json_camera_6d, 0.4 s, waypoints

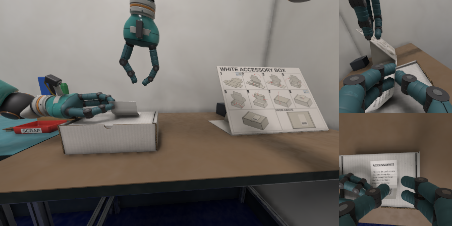R -88 -103 342, -15 88 44, 99 11 13, 16, tips 0 -17 145, 12 16 146, -12 16 146. L -172 -21 324, 100 -1 7, 6 58 -81, 0, tips 0 6 146, 12 -6 147, -12 -7 146. Base. Head 0 12. Camera 968, 0 -98 -21
{"right": {"position": [-0.088, -0.103, 0.342], "rotation": [-0.067, -0.458, 0.886, 0.986, 0.106, 0.129], "gripper": 0.016, "thumb": [0.000, -0.017, 0.145], "index": [0.012, 0.016, 0.146], "middle": [-0.012, 0.016, 0.146]}, "left": {"position": [-0.172, -0.021, 0.324], "rotation": [0.034, -0.817, -0.576, 0.064, 0.577, -0.814], "gripper": 0.000, "thumb": [0.000, 0.006, 0.146], "index": [0.012, -0.006, 0.147], "middle": [-0.012, -0.007, 0.146]}, "base": [0.000, 0.000, 0.000], "head": [-0.001, 0.212]}

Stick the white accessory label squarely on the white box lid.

{"right": {"position": [-0.101, -0.093, 0.353], "rotation": [-0.070, -0.460, 0.885, 0.982, 0.125, 0.142], "gripper": 0.016, "thumb": [0.000, -0.017, 0.145], "index": [0.012, 0.016, 0.147], "middle": [-0.012, 0.016, 0.146]}, "left": {"position": [-0.173, -0.022, 0.323], "rotation": [0.029, -0.813, -0.581, 0.062, 0.582, -0.811], "gripper": 0.000, "thumb": [0.000, -0.006, 0.140], "index": [0.012, 0.006, 0.141], "middle": [-0.012, 0.002, 0.142]}, "base": [0.000, 0.000, 0.000], "head": [-0.004, 0.214]}
